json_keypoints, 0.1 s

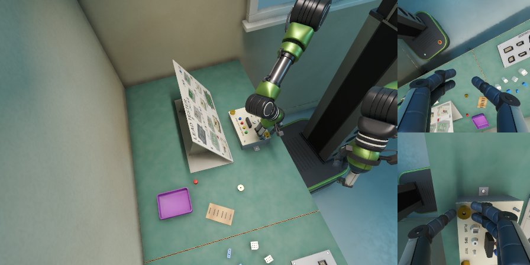R 417 37 64, 1 1 -100, 100 -7 1, 26, tips 0 -22 145, 12 21 146, -12 21 146. L 389 330 268, 0 0 -100, 65 76 0, 29, tips 0 23 145, 12 -22 147, -12 -23 147. Base. Camera 810 422 926, -13 -51 -85, -92 38 -9
{"right": {"points": [415.4, 36.5, 183.9, 393.6, 38.8, 63.7, 439.7, 35.6, 64.2], "thumb": [0.0, -22.1, 145.1], "index": [11.5, 21.2, 146.5], "middle": [-11.5, 21.1, 146.1]}, "left": {"points": [388.5, 329.6, 388.1, 404.7, 348.5, 268.3, 373.0, 311.6, 268.0], "thumb": [0.0, 23.3, 145.3], "index": [11.5, -22.3, 147.0], "middle": [-11.5, -22.5, 146.8]}, "base": [0.0, 0.0, 0.000]}

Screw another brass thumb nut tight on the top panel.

{"right": {"points": [416.1, 37.6, 184.6, 396.4, 24.8, 64.6, 436.6, 50.4, 64.7], "thumb": [0.0, -22.5, 145.0], "index": [11.5, 21.4, 146.4], "middle": [-11.5, 20.7, 146.1]}, "left": {"points": [388.2, 329.8, 388.2, 404.6, 348.8, 268.3, 372.8, 311.8, 268.0], "thumb": [0.0, 23.4, 145.3], "index": [11.5, -22.4, 146.9], "middle": [-11.5, -22.2, 146.7]}, "base": [0.1, 0.0, 0.000]}
